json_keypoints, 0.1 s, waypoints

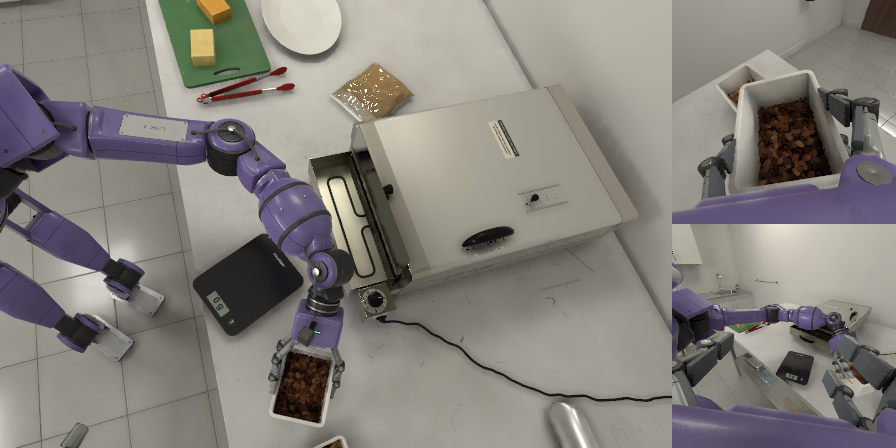R 489 -144 401, 0 99 -17, 98 -3 -22, 128. L 786 57 124, 23 -77 -59, -96 -29 0, 99. Camera 787 -14 1068, -11 40 -91, 88 47 10
{"right": {"points": [488.9, -262.5, 421.4, 416.4, -141.7, 417.3, 560.7, -146.8, 384.9]}, "left": {"points": [758.2, 149.5, 194.3, 729.2, 39.7, 123.3, 843.4, 73.8, 123.8]}}

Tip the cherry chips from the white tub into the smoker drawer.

{"right": {"points": [488.1, -261.9, 421.9, 415.7, -141.1, 417.6, 560.0, -146.3, 385.2]}, "left": {"points": [734.9, 178.8, 243.4, 720.9, 68.3, 173.3, 821.3, 108.1, 173.8]}}
